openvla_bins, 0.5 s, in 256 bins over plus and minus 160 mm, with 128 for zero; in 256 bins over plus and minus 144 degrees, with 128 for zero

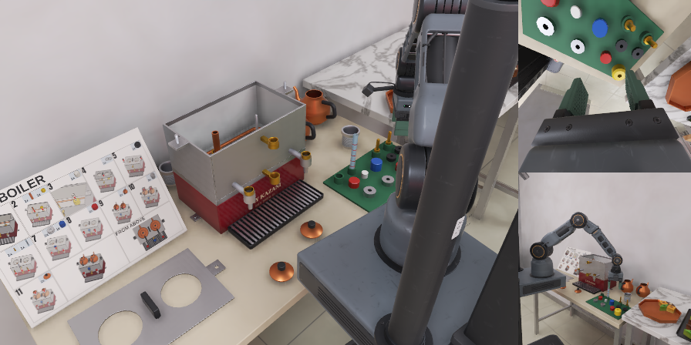R 394 -135 1250, 4 78 63, 15 -63 77, 60. Base. Camera 1604, -5 -77 -63

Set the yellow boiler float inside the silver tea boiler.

187 168 176 128 134 132 163 128 128 128
